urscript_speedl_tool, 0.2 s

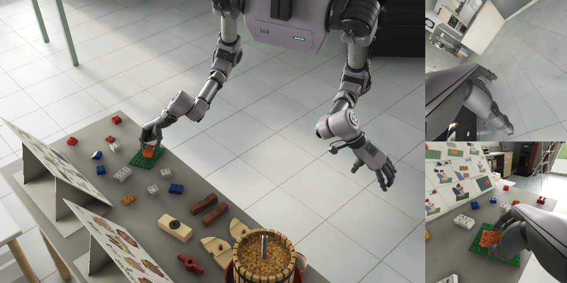R -301 1164 1334, -18 82 -54, -91 7 41, 14, tips 15 26 124, 22 66 125, 5 45 63, -12 43 56, -28 40 51. L 461 1101 1074, 15 98 12, -73 3 69, 96, tips 15 12 123, 26 -105 124, 5 -106 125, -16 -106 122, -40 -102 103. Base. Camera 1212, -3 65 76, 100 5 0

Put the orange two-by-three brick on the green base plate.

speedl(in_tool([-0.004, 0.055, 0.004, -0.22, 0.05, 0.36]), a=5) # right
rq_move(255) # right
set_thumb([0.000, 0.000, 0.000]) # right
set_index([0.000, 0.000, 0.000]) # right
set_middle([0.000, 0.000, 0.000]) # right
set_ring([0.000, 0.000, 0.000]) # right
set_little([0.000, 0.000, 0.000]) # right
speedl(in_tool([0.000, 0.000, 0.000, 0.00, 0.00, 0.00]), a=5) # left
rq_move(0) # left
set_thumb([0.000, 0.000, 0.000]) # left
set_index([0.000, 0.000, 0.000]) # left
set_middle([0.000, 0.000, 0.000]) # left
set_ring([0.000, 0.000, 0.000]) # left
set_little([0.000, 0.000, 0.000]) # left
set_base([0.000, 0.000, 0.00])
